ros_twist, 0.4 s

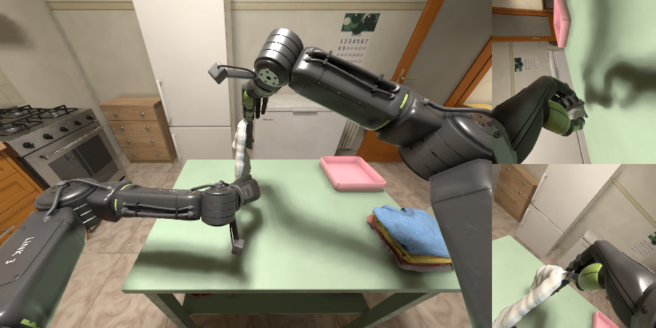R 590 6 1139, 31 6 -95, 92 21 32, 0, tips 17 41 125, 22 54 127, 4 49 126, -12 47 121, -28 48 110. L 493 31 910, 66 34 -67, -46 89 0, 31, tips 15 -24 125, 21 -70 125, 4 -70 125, -13 -70 121, -28 -72 109. Base. Camera 111 2 1309, 81 2 -58, 2 -100 0

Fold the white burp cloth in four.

right_twist: {linear: {x: 0.000, y: 0.000, z: 0.000}, angular: {x: 0.00, y: 0.00, z: 0.00}}
right_gripper: {position: 0.000}
right_thumb: {thumb_x: 0.000, thumb_y: 0.000, thumb_z: 0.000}
right_index: {index_x: 0.000, index_y: 0.000, index_z: 0.000}
right_middle: {middle_x: 0.000, middle_y: 0.000, middle_z: 0.000}
right_ring: {ring_x: 0.000, ring_y: 0.000, ring_z: 0.000}
right_little: {little_x: 0.000, little_y: 0.000, little_z: 0.000}
left_twist: {linear: {x: 0.000, y: 0.000, z: 0.000}, angular: {x: 0.00, y: 0.00, z: 0.00}}
left_gripper: {position: 0.017}
left_thumb: {thumb_x: 0.000, thumb_y: -0.014, thumb_z: 0.000}
left_index: {index_x: 0.000, index_y: 0.016, index_z: 0.000}
left_middle: {middle_x: 0.000, middle_y: 0.016, middle_z: 0.000}
left_ring: {ring_x: 0.000, ring_y: 0.016, ring_z: 0.000}
left_little: {little_x: 0.000, little_y: 0.016, little_z: 0.000}
cmd_vel: {linear: {x: 0.000, y: 0.000}, angular: {z: 0.000}}
